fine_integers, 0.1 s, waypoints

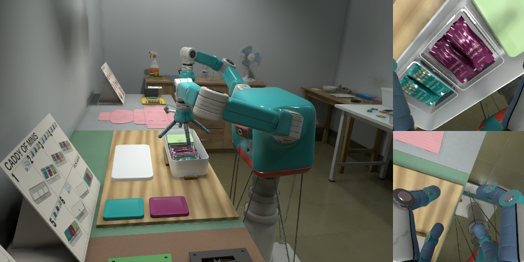R 331 -442 993, 1 0 -100, -90 43 0, 64, tips 0 -39 123, 38 0 123, 0 38 123, -39 0 123. L 398 45 899, -6 -4 -100, 5 -100 4, 126, tips 0 101 103, 100 0 105, 0 -101 104, -102 0 103. Base. Camera 569 1295 1323, -17 -94 -30, -99 16 5
33147,-44210,99255,-16800,26476,-13,6358,0,-3850,12276,3833,0,12337,0,3847,12305,-3879,0,12287,39838,4479,89905,30984,819,-1020,12610,0,10149,10300,9967,0,10516,0,-10106,10357,-10174,0,10292,0,0,0

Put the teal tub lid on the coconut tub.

33126,-44250,99237,-16951,26426,19,6325,0,-3858,12274,3881,0,12329,0,3911,12294,-3889,0,12281,39797,4456,89811,30873,807,-1050,12610,0,10456,9883,10542,0,9830,0,-10506,9855,-10450,0,9973,63,1,-1
